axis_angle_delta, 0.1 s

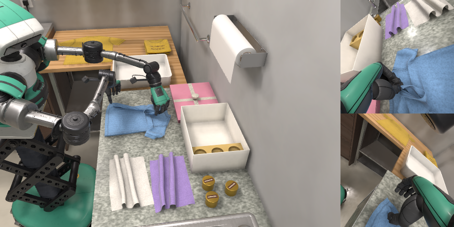R 405 97 60, 0 1 -100, 3 100 1, 52, tips 14 13 124, 21 80 125, 4 80 125, -13 81 122, -28 83 109. L 630 -37 46, -7 16 -98, -37 91 17, 0, tips 14 -48 123, 22 -54 127, 4 -45 124, -12 -47 122, -27 -49 109. Base. Camera 552 -1064 890, 11 76 -64, 99 -14 0

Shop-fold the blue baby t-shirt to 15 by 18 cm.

right position: 0.1 0.0 -0.4; rotation: 0.92 -0.38 0.07 0.1; gripper: 5.2; thumb: 0.0 0.0 0.0; index: 0.1 0.1 0.1; middle: 0.0 0.0 0.0; ring: 0.1 0.0 -0.1; little: 0.0 0.0 0.0
left position: 0.0 0.0 0.0; thumb: 0.8 -3.8 -2.6; index: -0.4 2.9 -1.5; middle: 0.1 1.0 -0.6; ring: 0.0 -0.1 0.0
